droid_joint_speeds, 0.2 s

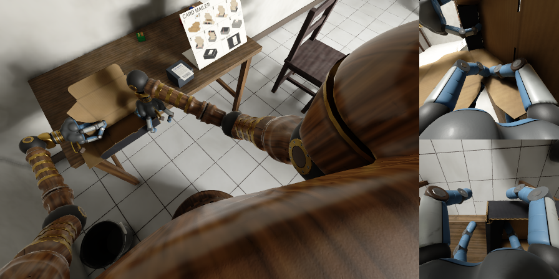R joints 16 32 -55 90 27 -107 -13, 652 -15 826, 1 0 -100, 56 83 1, 112, tips 0 -63 179, 63 0 179, 1 69 179, -63 0 179. L joints 36 29 -25 60 82 -91 -56, 746 230 853, 20 -92 -34, -66 13 -74, 6, tips 0 12 169, 10 1 167, -3 -13 169, -11 -2 169. Torso joints 411. Base. Camera 88 -27 1633, 37 -20 -91, -47 -88 0

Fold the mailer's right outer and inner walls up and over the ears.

[0.00, 0.00, 0.00, 0.00, 0.00, 0.00, 0.00, 0.45, 0.000, 0.009, 0.000, -0.005, 0.000, 0.000, 0.000, 0.000, 0.000, 0.005, 0.000, 0.000, 0.00, 0.00, 0.00, 0.00, 0.00, 0.00, 0.00, 1.00, 0.000, 0.000, 0.000, 0.000, 0.000, 0.000, 0.000, 0.000, 0.000, 0.000, 0.000, 0.000, 0.000, 0.000, 0.000, 0.00]
